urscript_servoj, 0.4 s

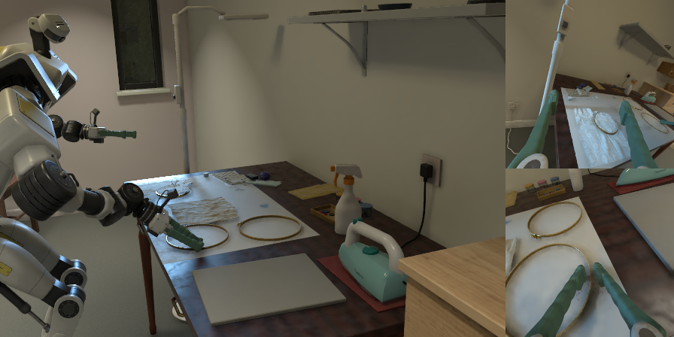R joints 57 66 -77 125 26 -58 -114, 540 -371 759, 76 -7 -64, -9 -100 0, 16. L joints -19 20 48 133 -34 19 -126, 393 449 951, 93 -35 -7, -33 -92 21, 124. Torso joints 375. Camera 335 -1779 1379, 25 93 -27, 96 -27 -3
servoj([0.9938, 1.1474, -1.3373, 2.1784, 0.4601, -1.0174, -1.9968]) # right
rq_move(222) # right
servoj([-0.3337, 0.3541, 0.8392, 2.3126, -0.6018, 0.3323, -2.1968]) # left
rq_move(0) # left
set_torso([0.375])

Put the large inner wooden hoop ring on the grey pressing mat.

rq_move(254) # right
